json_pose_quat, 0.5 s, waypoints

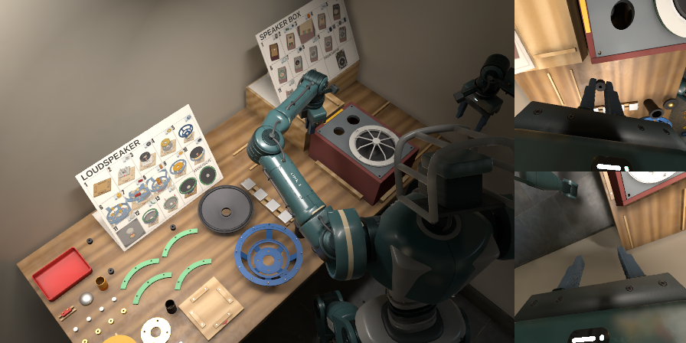R 412 -269 314, -1 -1 -100, 90 44 -1, 62. L 554 182 191, 1 -1 -100, -97 -24 0, 16. Base. Camera -495 493 1430, 58 -7 -81, -13 -99 0
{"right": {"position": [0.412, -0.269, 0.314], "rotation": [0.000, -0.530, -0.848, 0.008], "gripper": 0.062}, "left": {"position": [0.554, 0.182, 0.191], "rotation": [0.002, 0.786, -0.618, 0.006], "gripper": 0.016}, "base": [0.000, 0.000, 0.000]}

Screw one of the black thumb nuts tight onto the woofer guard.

{"right": {"position": [0.413, -0.269, 0.314]}, "left": {"position": [0.551, 0.055, 0.190], "rotation": [0.003, 0.786, -0.618, 0.007], "gripper": 0.000}}
